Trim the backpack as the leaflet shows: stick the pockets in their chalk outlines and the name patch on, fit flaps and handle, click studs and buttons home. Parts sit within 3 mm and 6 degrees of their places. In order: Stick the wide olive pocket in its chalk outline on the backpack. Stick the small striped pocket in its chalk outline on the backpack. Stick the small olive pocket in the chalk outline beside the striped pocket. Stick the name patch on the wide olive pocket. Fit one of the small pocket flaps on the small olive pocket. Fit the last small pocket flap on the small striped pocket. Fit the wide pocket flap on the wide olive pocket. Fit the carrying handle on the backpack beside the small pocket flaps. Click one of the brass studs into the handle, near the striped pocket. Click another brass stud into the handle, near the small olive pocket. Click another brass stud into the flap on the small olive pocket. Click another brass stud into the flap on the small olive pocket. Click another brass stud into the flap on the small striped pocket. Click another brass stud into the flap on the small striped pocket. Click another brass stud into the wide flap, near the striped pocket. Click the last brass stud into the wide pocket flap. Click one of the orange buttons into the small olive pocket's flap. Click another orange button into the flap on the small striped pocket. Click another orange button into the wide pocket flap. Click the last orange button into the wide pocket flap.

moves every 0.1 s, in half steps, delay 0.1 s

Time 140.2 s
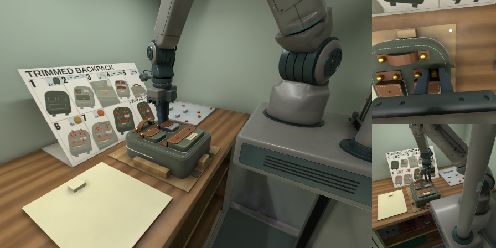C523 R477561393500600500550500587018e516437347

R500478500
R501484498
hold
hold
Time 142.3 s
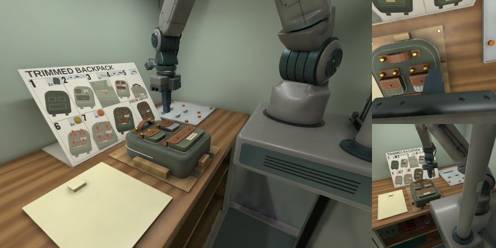C523 R482551401499600500562500578000e521432349

R556508597502544501500
R558512599503544503518e476510551
R558516597502544501500
R559518595502544501500
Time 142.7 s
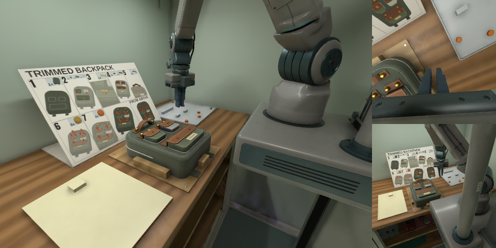C523 R494553422499600502584500555018e516434360

R558518597502546501500
R558518597502546501500e467526567
R556520597502544501500e467534567
R557520595504544501500e473534573
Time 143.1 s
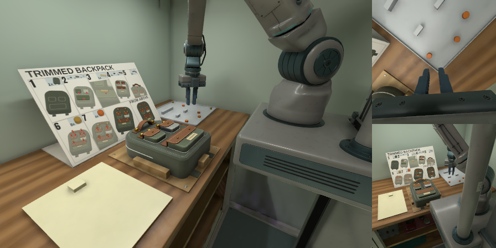C523 R507557442499600503597500524018e509439375

R559520595504544499500e477536577
R559518595502544499500e480538580
R556520597502544501500e484544581
R556520597502544501500
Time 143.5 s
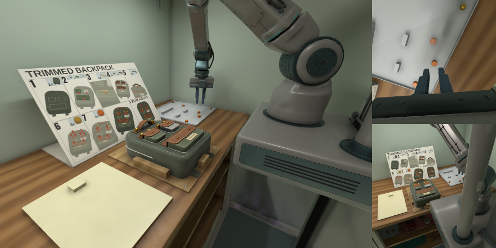C523 R519561462500600505600500492018e505447392

R559520595502544499500
R557518595502544499500
R556520590504544499500e501554580
R550524582504538501500e503554572
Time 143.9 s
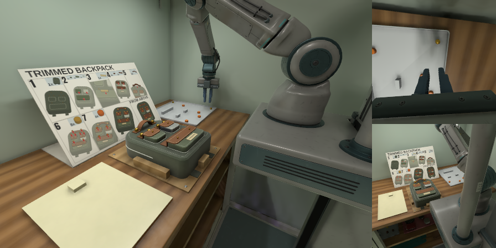C523 R531566482503600506592500460018e505458409

R536528559502524501500e506544556
R521526536500512500500e507528538
R510516516e503514518
hold
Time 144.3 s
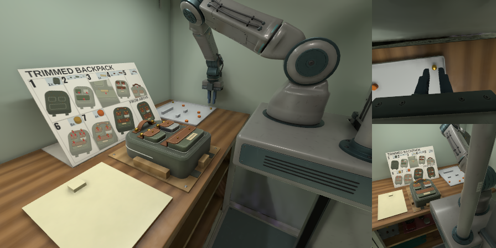C523 R537571491504600506586500450018e506465418

hold
hold
hold
R499512498
R499524498
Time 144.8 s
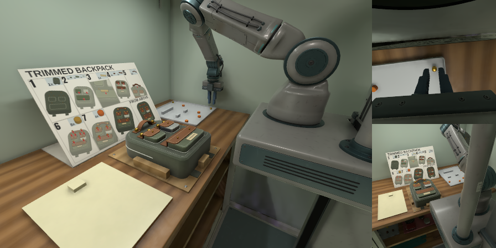C523 R537571490503600506586500450018e506465418

R499530498
R500526500
R501522498
R500516500
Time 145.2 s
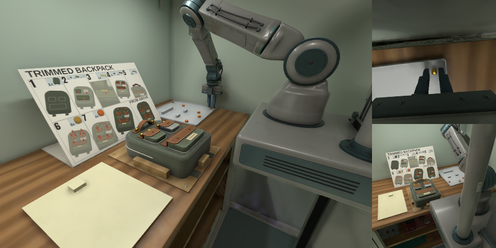C523 R537577490504600506587500450018e505468420

hold
hold
R500500500500500500482
hold
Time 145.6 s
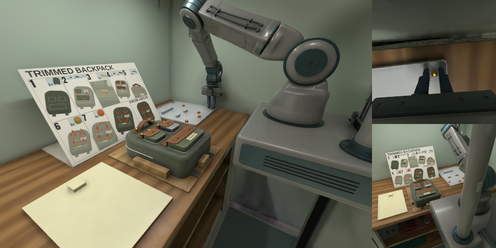C523 R537578490504600506587500450014e505469421

hold
hold
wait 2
R500482500
R499464496500498500500
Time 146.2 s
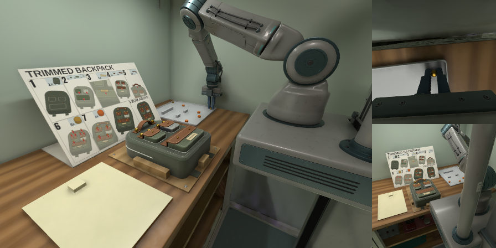C523 R537577490504600506587500450012e505468420

R491450474502490501500
R482448450500482500500e492450443
R471456422500470500500e492444424
R465468403500460500500e497440415
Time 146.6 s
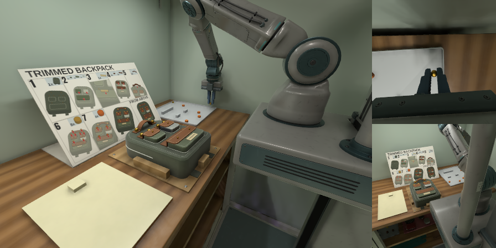C523 R533567481502600507592501461012e505458410

R461476394500456500500
R460478392499454498500
R460480392499454498500
R460478392498456499500e525444411
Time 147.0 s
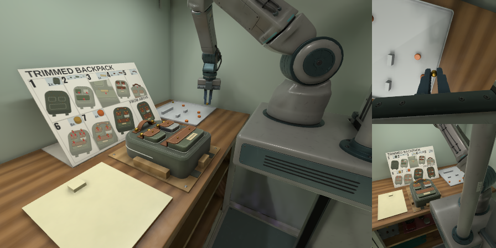C523 R524562458501600508600500494012e507444391

R461478394500456500500e531448413
R461478394500456500500e536452415
R460480392498456499500e542454417
R460478392498456499500e547458420
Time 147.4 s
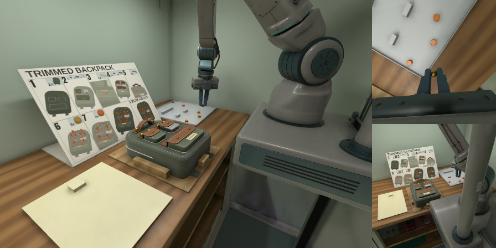C523 R516558435498600507597500526012e515433372

R459478393500454500500e553462424
R462478392500454500500e556466427
R462480392498456499500e556472432
R460482392498456499500e555476437
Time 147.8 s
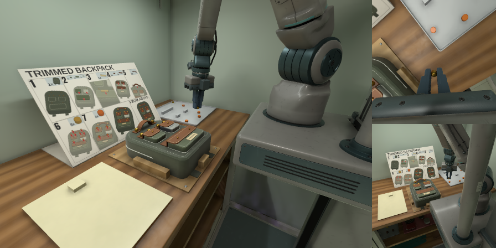C523 R507553413496600506583500556012e527426356

R460488392498456499500e549482444
R460492392500456500500e543488448
R461498394500456500500e535494454
R463504401499460502500e526500462
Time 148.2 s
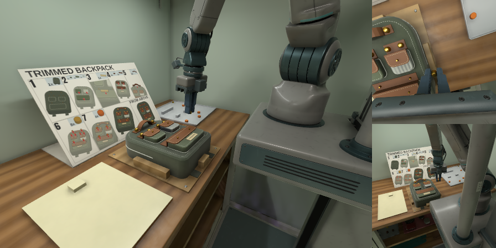C523 R499551390495600505561499580012e536423345

R474512427498474501500
R484516455498488499500
R491512481
hold
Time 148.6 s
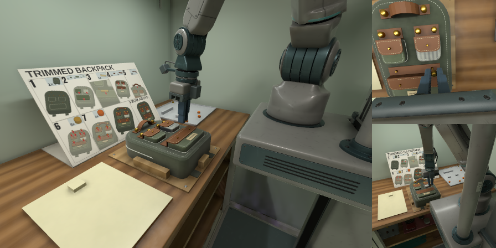C523 R495554379494600504550500587012e536425340

R500500500
hold
R500502500
R502508501
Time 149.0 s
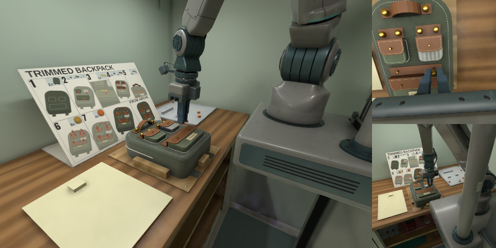C523 R495554379494600503550500586012e536425340

R502516501
R500518500
R500516500
R500512500
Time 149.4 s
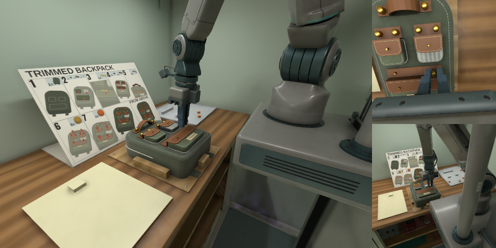C523 R495557379494600504550500586012e533426341

R502508501
R500508500
R500508500
R499510502
